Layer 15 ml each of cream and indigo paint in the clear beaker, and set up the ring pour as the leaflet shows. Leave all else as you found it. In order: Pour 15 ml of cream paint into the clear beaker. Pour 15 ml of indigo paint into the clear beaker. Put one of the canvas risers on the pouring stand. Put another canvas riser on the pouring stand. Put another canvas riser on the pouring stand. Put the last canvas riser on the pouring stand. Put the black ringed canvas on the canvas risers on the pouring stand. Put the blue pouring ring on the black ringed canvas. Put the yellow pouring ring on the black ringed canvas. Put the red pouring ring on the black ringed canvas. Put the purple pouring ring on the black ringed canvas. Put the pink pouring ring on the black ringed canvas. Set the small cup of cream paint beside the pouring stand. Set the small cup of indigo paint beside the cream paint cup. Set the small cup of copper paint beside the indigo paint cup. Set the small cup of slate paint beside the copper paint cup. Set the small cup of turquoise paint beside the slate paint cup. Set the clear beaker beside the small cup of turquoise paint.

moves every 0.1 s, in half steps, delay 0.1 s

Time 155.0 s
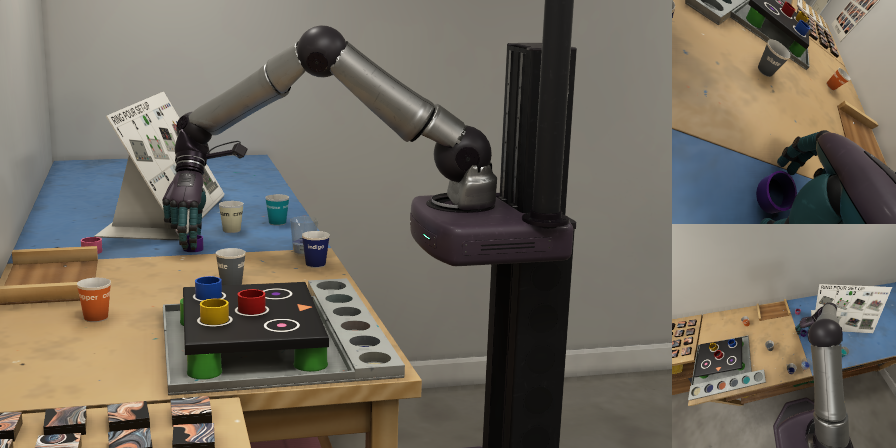C514 R426627728500600501492501400058t515510625i524584626m506582626r490540566l479539560e493531723

Rt500503500i500498500m500498500l500500499
Rt500499500i500501500m500501500r500500501l500500501
Rt500504500i500496500m500494500
hold
Rt500504500m500494500
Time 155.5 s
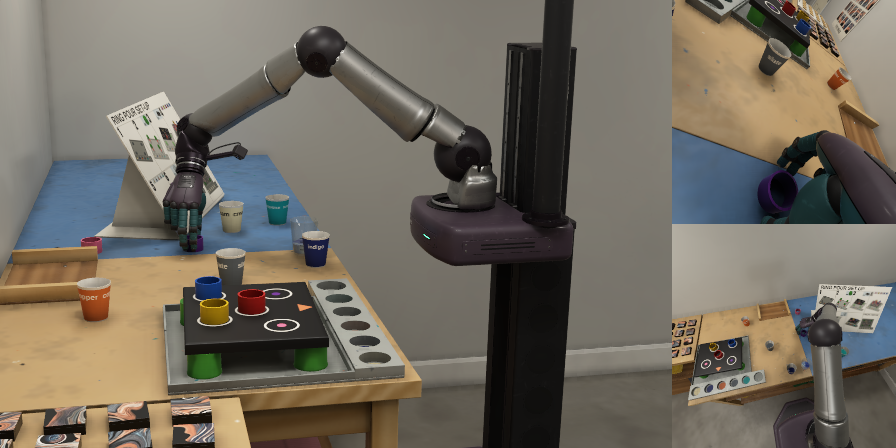C514 R426627728500600501492501400053t515513625i524582626m506579626r490540566l478539560e492531723

Rt500504500i500494500m500494500
Rt500504500i500494500m500494500
Rt500504500i500494500m500494500
Rt500500499i500493500m500499500
Ri500493499
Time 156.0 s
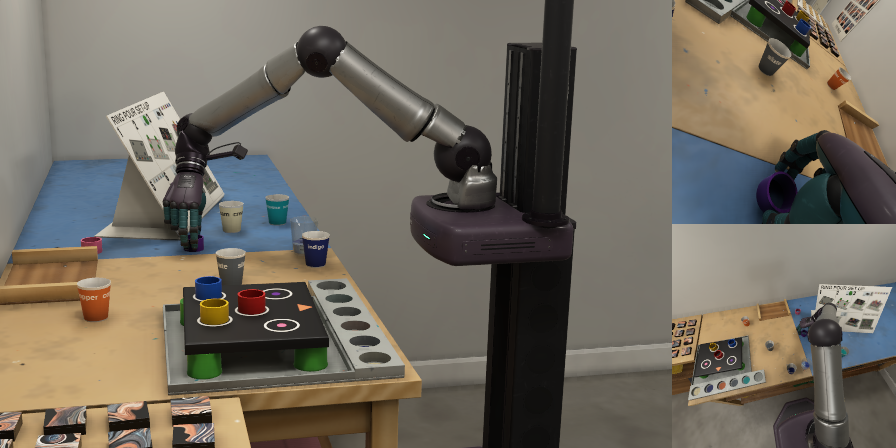C514 R426627728500600501492501400039t515518625i524573626m506570626r490540566l478539560e492531723

Ri500493500
Rt500506500i500498500m500496499r500500499l500500499
Rt501512499i499498499m500494498r500500497l501500497
Rt501509500i499499499m500496499
R503496499t501508499i499497499r500500497l501500497
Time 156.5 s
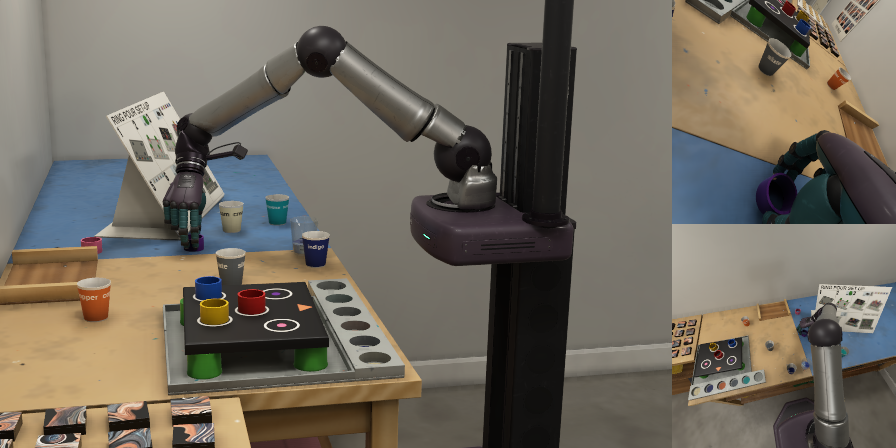C514 R426627728500600501492501400036t515518624i524569626m506569626r490540565l479539559e492531723

R507474492t500509499i499496499r500500497l501500497
R514448475497498501500m500496499r500500497
R529424440i500495499r500500497l500500498
R544418405t500510498m500495498r500500497l500500498e565436451
R558426375l500501498e578432438
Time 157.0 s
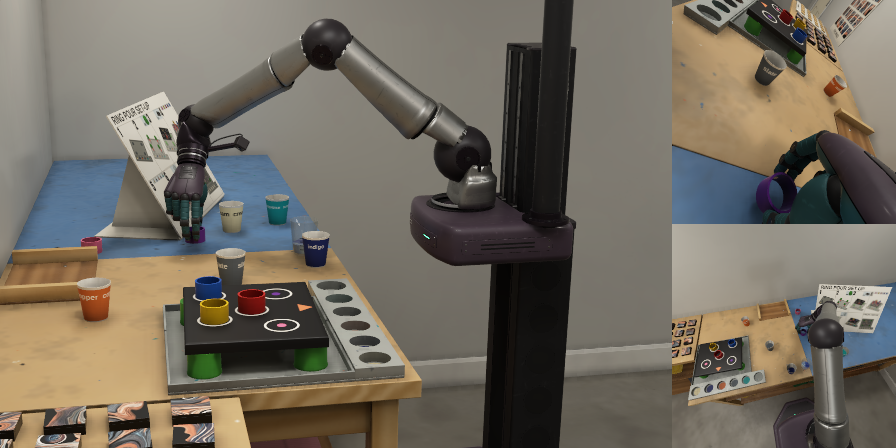C514 R427620724499600500493500400036t515518625i524569626m506569626r490540561l479539555e496526722

R565438359i499495499r500501498l500501498e582436438
R568448354t501512498m500494498r500501498e584442444
R570456350l500501499
R570464350i499494498r500501499l500501499
R570468348l500501499
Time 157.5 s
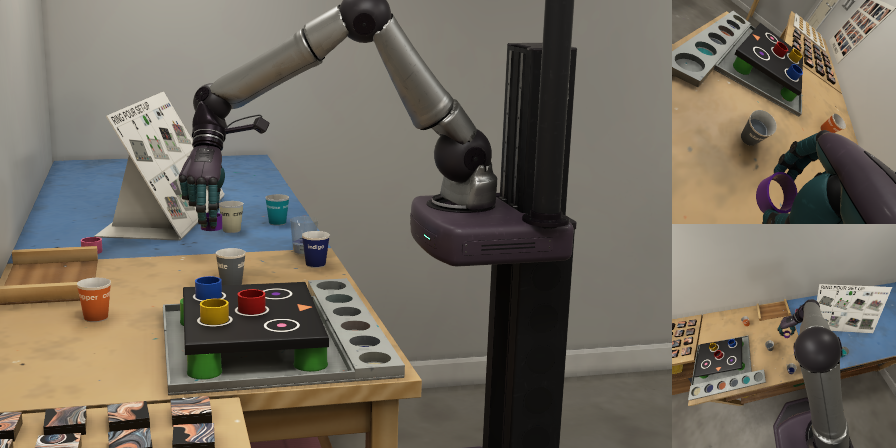C514 R441607694499600500493500400035t515518624i524569626m506569625r490541557l479540552e514512709

R571474346e566474462
R571478346i499494499r499501499e562480463
R571482346e554488462
R571486346e547492464
R573492347e539498462
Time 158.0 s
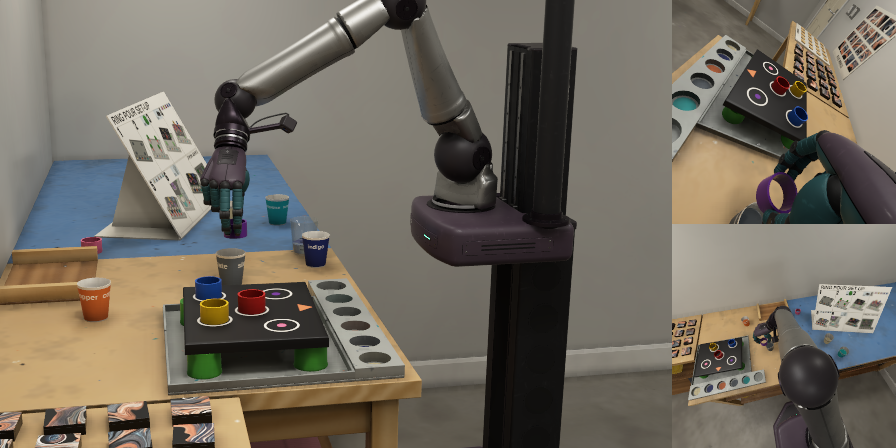C514 R456602660500600500493500400035t516518624i524569625m506568625r490542556l478541551e529506701

R571498346e533504456
R569506352e526512451
R564512361
R552520393
R538526426
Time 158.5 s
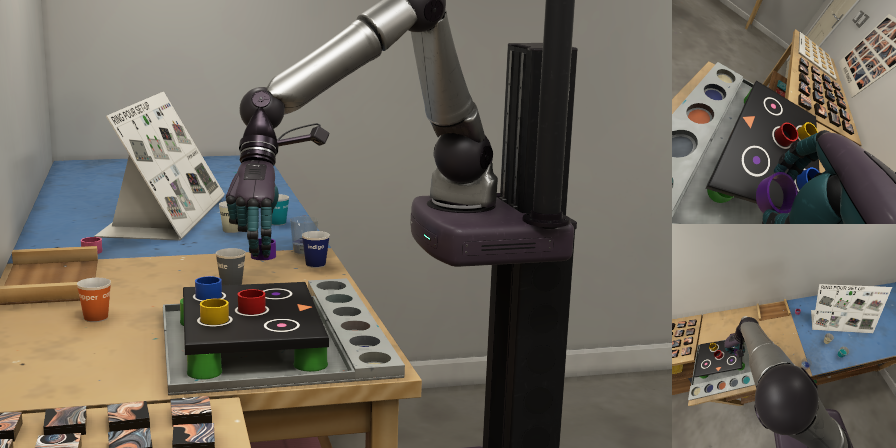C514 R469602630500600500493500400035t516518624i524569625m506568625r490542556l478541551e536507692

R520520462
R509510484
hold
hold
hold
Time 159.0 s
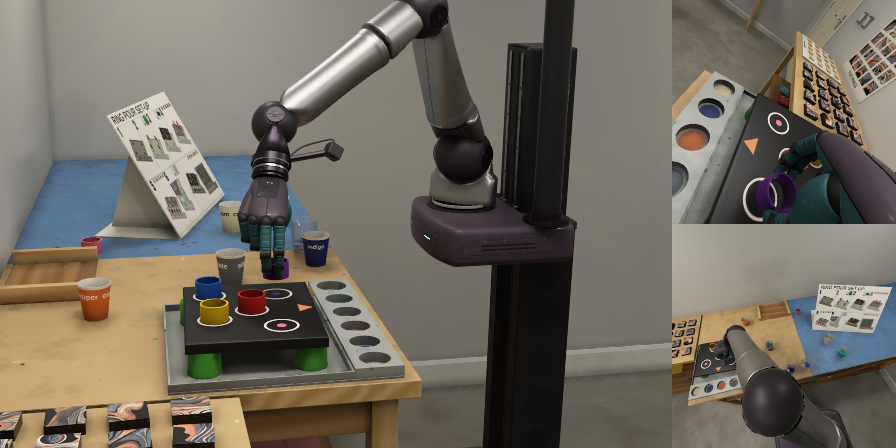C514 R475606616500600500493500400035t516518624i524569625m506568625r490542556l478541551e536509687

hold
hold
R501498504
hold
hold
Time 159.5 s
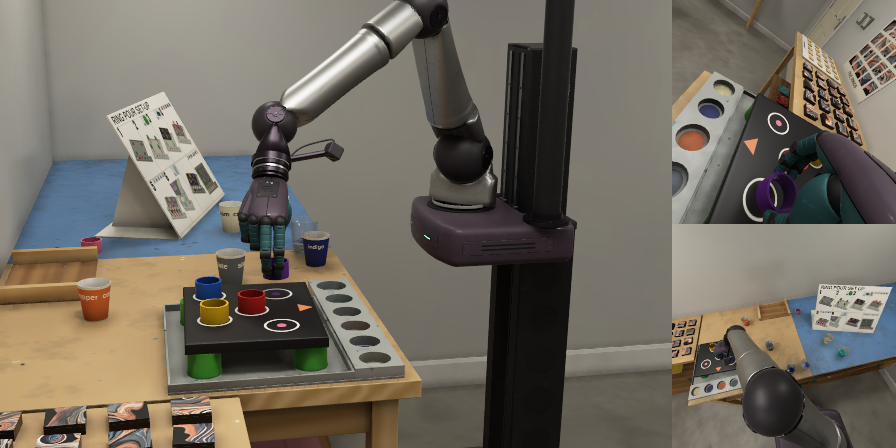C514 R475606616499600500493500400035t516518624i524569625m506568625r490542556l478541551e536509687

hold
R502510501
R503522499
R503532499t499512498r500501500
R503532499
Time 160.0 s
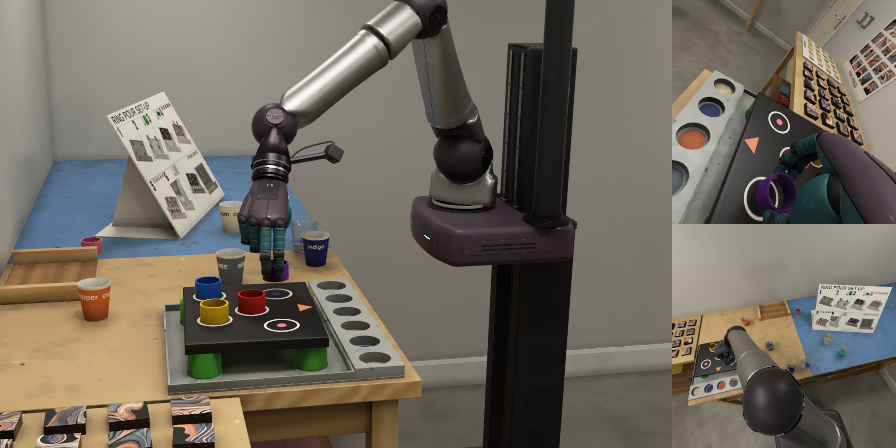C514 R475607616499600500493500400035t516518624i524569625m506568625r490542556l478541551e536510687

R502526501
R501520503
hold
hold
hold
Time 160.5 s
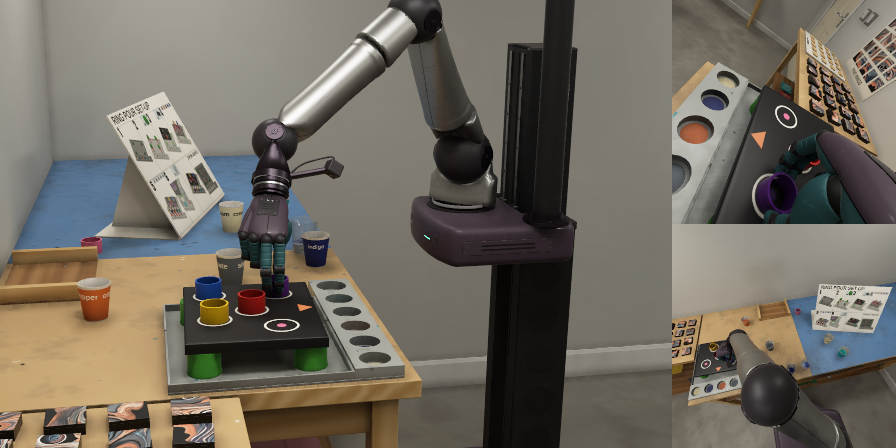C514 R475613616500600500493500400035t514518624i524569625m506569625r490543556l478541551e533511685

Rt501509499i500496499m500495499
R501498503t500503500i500499500m500498500
Rt500499500i500501500m500501500
R501494504t500497500i500503500m500503500
R495476511500502500500t500495500i500505500m500505500
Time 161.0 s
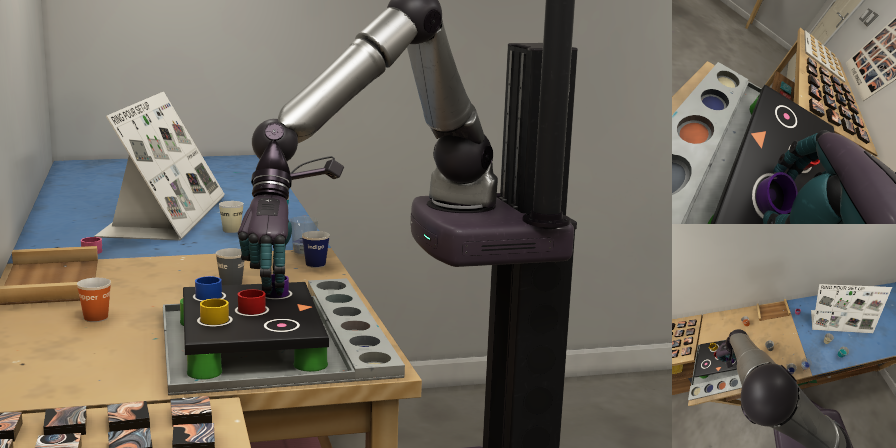C514 R475613616499600500493500400037t514517624i524570626m506569626r490543556l478541551e533511685

R483458522500506500500t500485500i500517500m500519500r500499502l500500503e514488509
R467450538499512502500t500490500m500516500r500498506l500499503
R452458554499520502500t501495500r500499504l501498506
R435472574500530500500t501501500m500502500
R418482590500538500500r500500502l500500503
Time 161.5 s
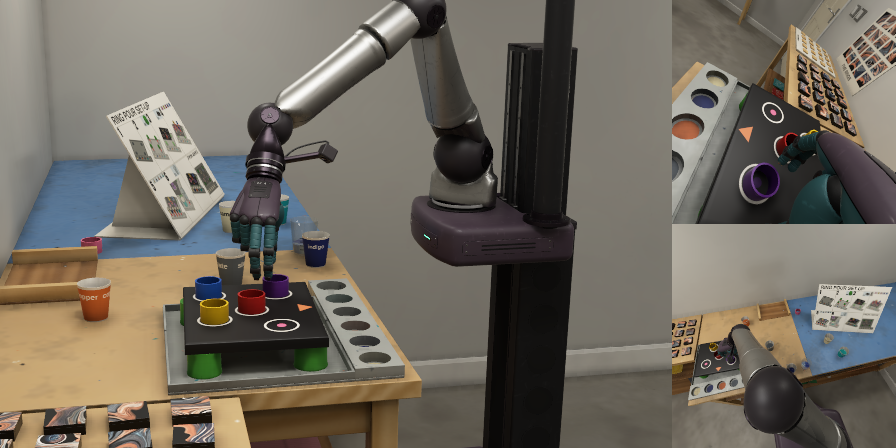C514 R470606621499600500487499401067t514505624i524587626m506587626r490541561l478540555e536509688

R405494604500546500500l500500502
R393500615500550500500r500500502e476504511
R389506623500552500500r500500502e469512505
R386508626500552500500r500500502l501500501e461516503
R386510624500552500500r500500502e455522503
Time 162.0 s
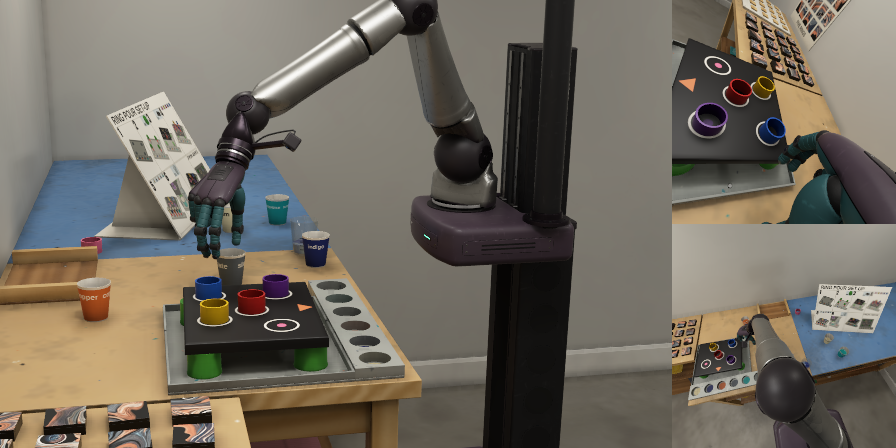C514 R449605643499600500455499411066t515507624i524587625m506587626r490541564l478539559e531508692

R386510626500552500500e449526501
R386512626500552500500r500499501e446532498
R386512626499552502500e442536497
R386512624499554502500
R386512624500554500500
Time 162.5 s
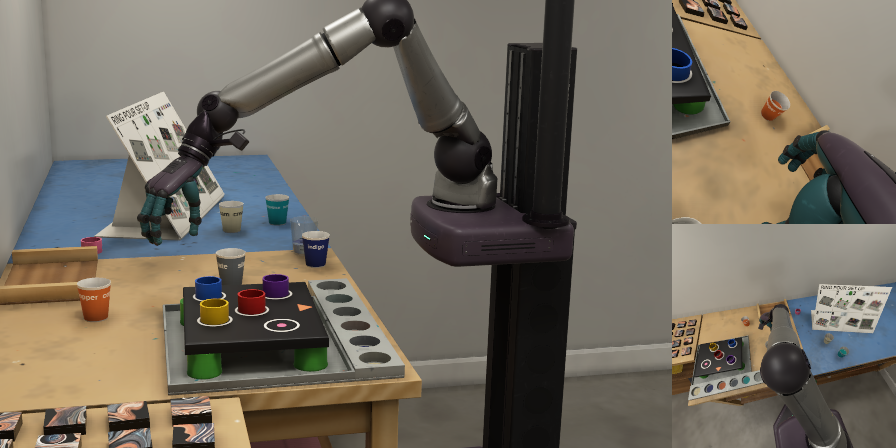C514 R424607670500600500424500435066t515507624i524587625m506587626r490540566l479539559e520514692

R386512624502554501500
R386512626502552501500
R386512624501552503500e423576505
R386512624499552502500e419588511
R389512621499552502500e417596518
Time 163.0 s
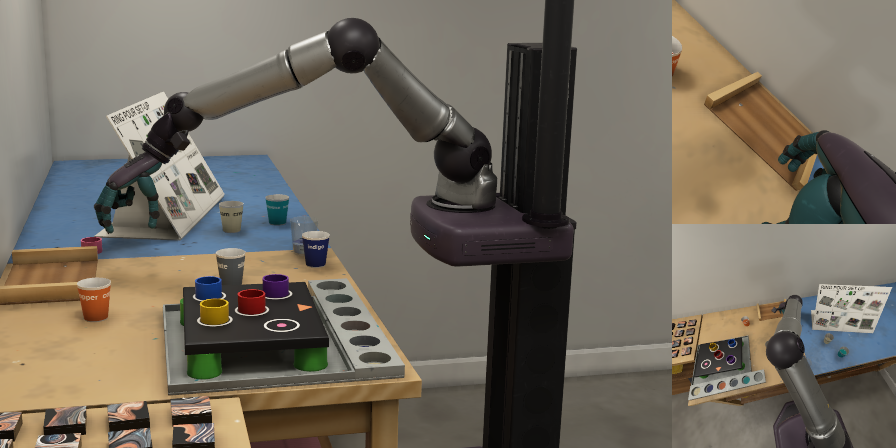C514 R399610697500600500405500470066t515507624i524587625m506587626r490540566l479539559e505527693

R395510616499550502500e420598530
R413508597499540502500
R435506574499530502500
R462504541499518502500
hold
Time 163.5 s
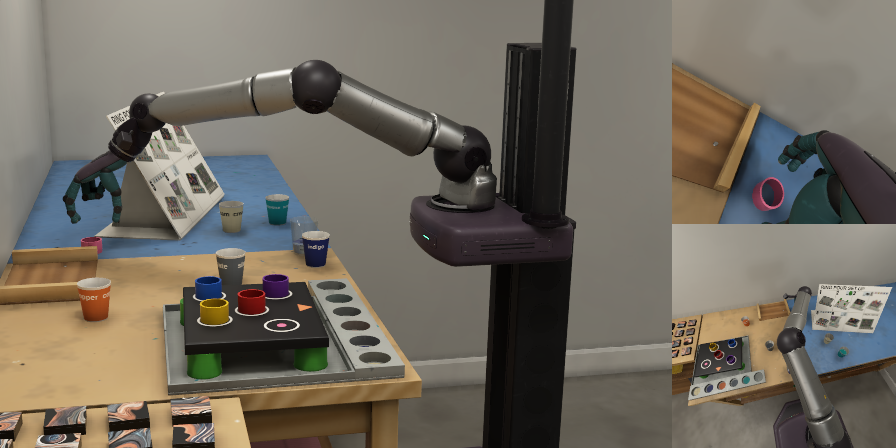C514 R377613720500600500400500503066t515507624i524587625m506587626r490540566l479539559e489546699

hold
R502498501
hold
R501502503t500505500i500495500m500495500
R501518503
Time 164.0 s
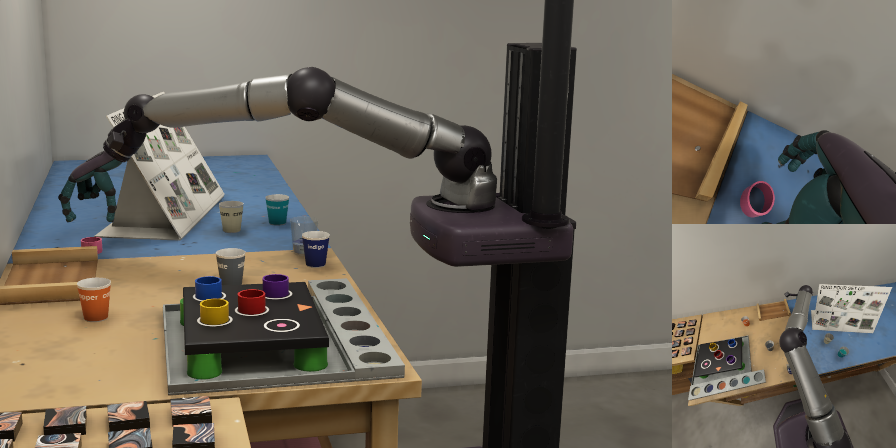C514 R375613722500600500400500507066t515507624i524587625m506587626r490540566l479539559e487548701

R499538502501500498500i500495500m500495499
R502556501t500503500i500499500
R502560501t500508500i499497500m500496499r500500498l500500498
R502554501t500502500i500498500m500499500r500500501l500499500
R501542503t500499500i500499500m500501501r500500501l500500501
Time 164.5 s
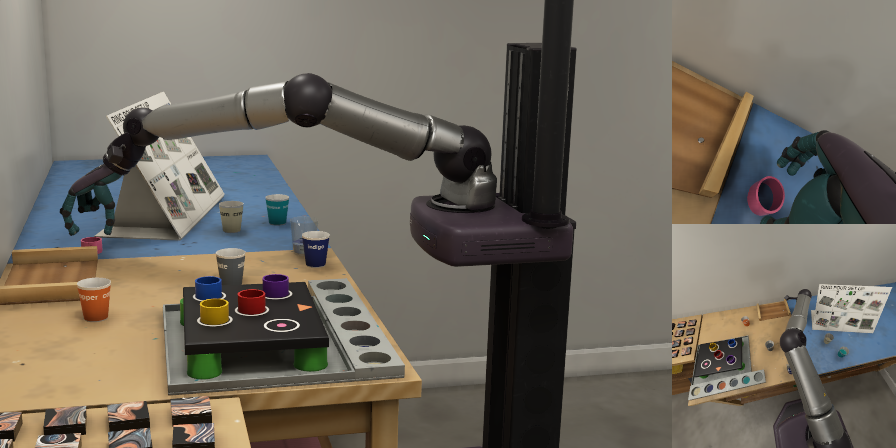C514 R375621722500600500400500507053t515514625i524582625m506581625r490540565l479539559e486552701

R501524503i500501500
Rm500501500
hold
hold
hold
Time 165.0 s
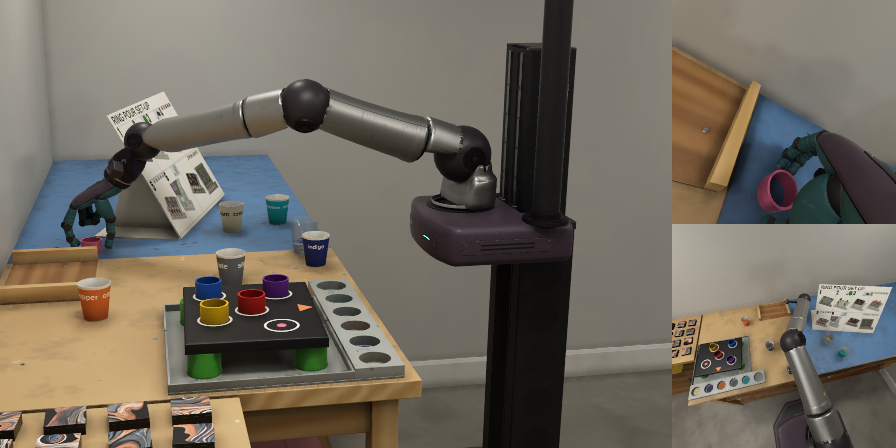C514 R375627722500600500400500507053t515513625i524581625m506581625r490540566l479539560e485554701

hold
Rt500505500i500495500m500495500
hold
Rt500505500i500495500m500495500
Rt500504500i500495500m500495500
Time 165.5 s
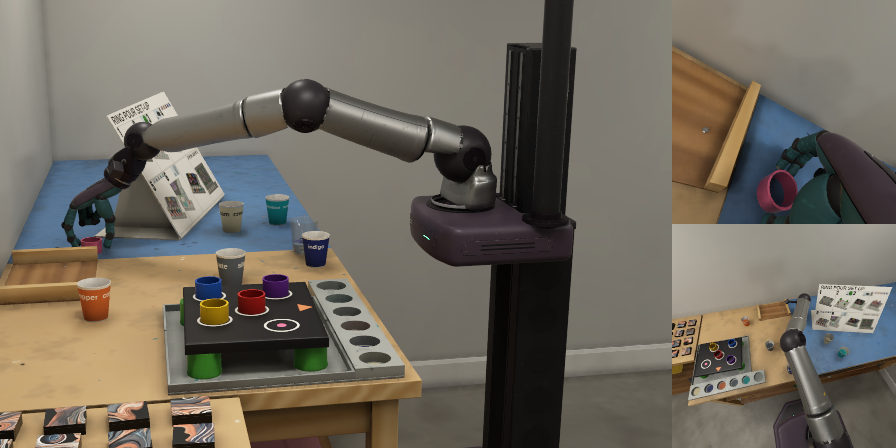C514 R375627722500600500400500507046t515516625i524578626m506578625r490540566l479539560e485554701

Rt500504500i500495500m500495500
Rt500504500i500495500m500495500
Rt499500500i500499500m500495500
Rt500502500i500499500m500499500
Rt500507499i500497499m500499499r500500499l500500499
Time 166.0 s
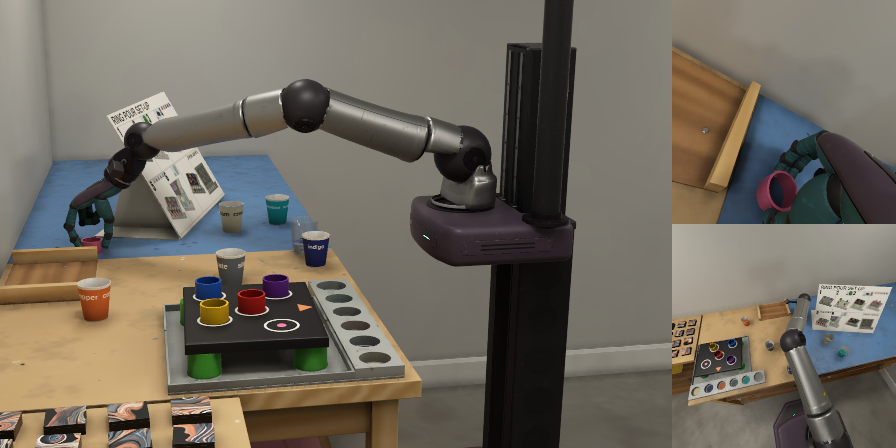C514 R375627722500600500400500507038t515519625i524572626m506572625r490540566l479539560e485554701

Rt501512498i499495499m500497499r500500497l500500497
R506486495t501509498l501500497
R513464485t501509498i499494499m500495499r500500497e512486481
R528440463r500500497l501501498
R550426432i500494499l501500498
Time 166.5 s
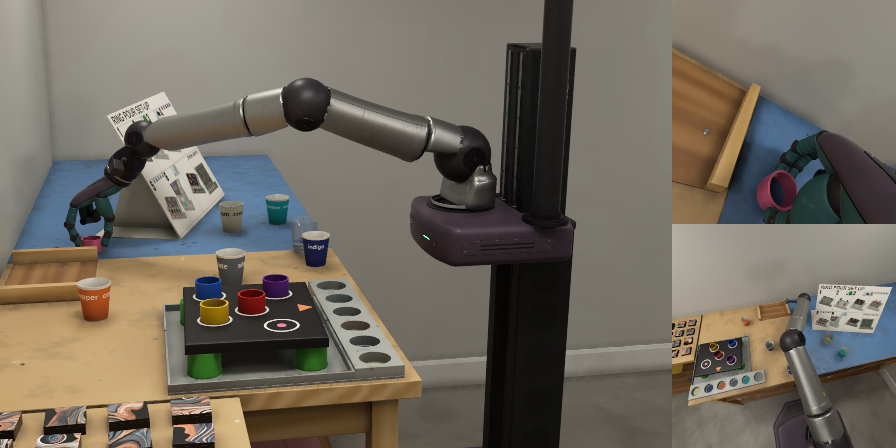C514 R375625721500600500400500507036t515521624i523572625m506571625r490540563l479539557e486553700

R571424407t500510499r500500497l500500498
R585430388t500511498l500500498
R591440382502500501500t500512498i499494499m500495498r500501497l500500498e595442410
R595448377i499493499l500501498e601454412
R595452377t501512498r500501498l500501498e603464417
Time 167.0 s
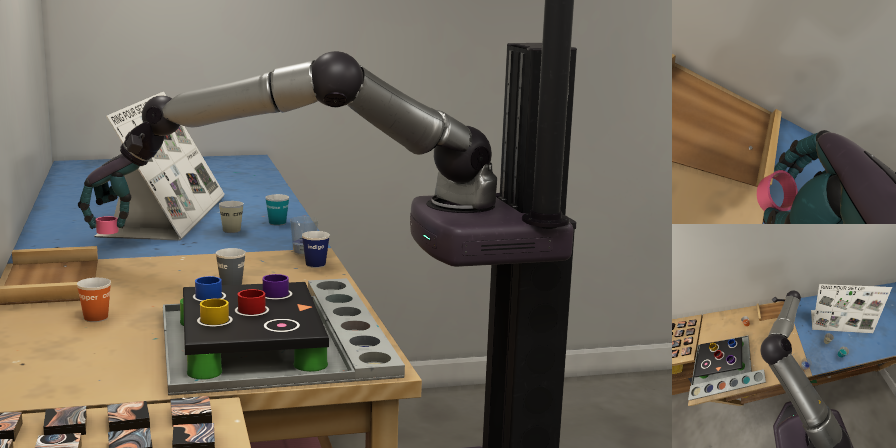C514 R387612704500600500400500507035t515521624i524572625m506571625r490540560l479540554e501538684

R597456375r500501498e603472425
R597460375l500501499e603480431
R598462373e603488438
R596464373r499501499l500501499e601494443
R596464373e600502447
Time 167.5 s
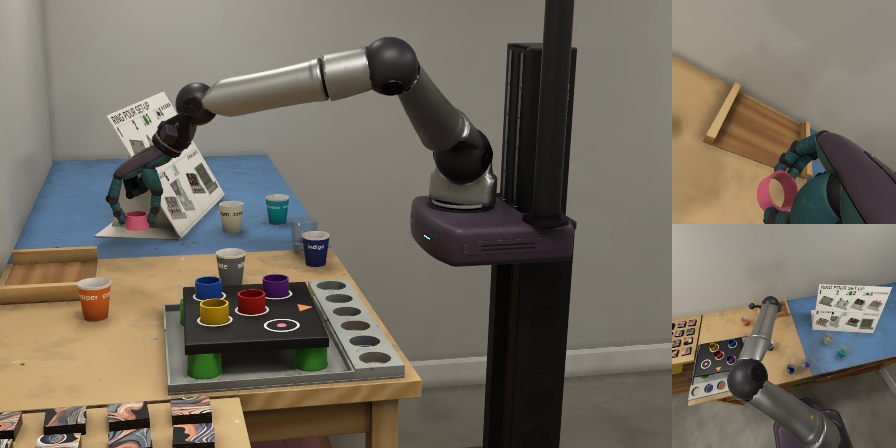C514 R410601674499600501400499507035t515521624i524571626m506571625r490541557l478541551e525532668

R595468375e596508452
R598470373e595514456
R598474373e590518461
R598476373e586522466
R598478373e578526470
